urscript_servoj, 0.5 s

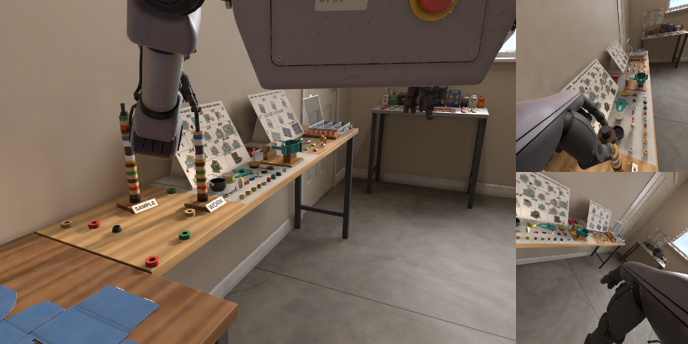R joints -39 132 134 18 -36 119, 465 -290 305, 0 0 -100, 100 0 0, 96, tips 15 -12 123, 26 105 124, 5 106 125, -16 106 122, -40 102 103. L joints 34 17 100 28 -94 26, 614 310 310, 3 -38 -93, -98 -18 4, 15, tips 16 -25 124, 22 -66 125, 5 -44 66, -12 -42 59, -27 -39 54. Torso joints 518. Base. Camera -470 116 445, 95 1 -30, 0 -100 -2
servoj([-0.6833, 2.3077, 2.3382, 0.3069, -0.6246, 2.0708]) # right
rq_move(0) # right
set_thumb([0.015, -0.012, 0.123]) # right
set_index([0.026, 0.105, 0.124]) # right
set_middle([0.005, 0.106, 0.125]) # right
set_ring([-0.016, 0.106, 0.122]) # right
set_little([-0.040, 0.102, 0.103]) # right
servoj([0.5913, 0.2997, 1.7490, 0.4948, -1.6461, 0.4543]) # left
rq_move(215) # left
set_thumb([0.016, -0.025, 0.124]) # left
set_index([0.022, -0.066, 0.125]) # left
set_middle([0.005, -0.044, 0.066]) # left
set_ring([-0.012, -0.042, 0.059]) # left
set_little([-0.027, -0.039, 0.054]) # left
set_torso([0.518])
set_base([0.000, 0.000, 0.0000])

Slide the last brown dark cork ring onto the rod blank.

servoj([0.4988, 0.2827, 1.6912, 0.4726, -1.5049, 0.4079]) # left
rq_move(254) # left
set_thumb([0.017, -0.030, 0.123]) # left
set_index([0.021, -0.061, 0.124]) # left
set_middle([0.005, -0.044, 0.067]) # left
set_ring([-0.012, -0.041, 0.059]) # left
set_little([-0.028, -0.039, 0.054]) # left
set_base([0.000, 0.000, 0.0003])
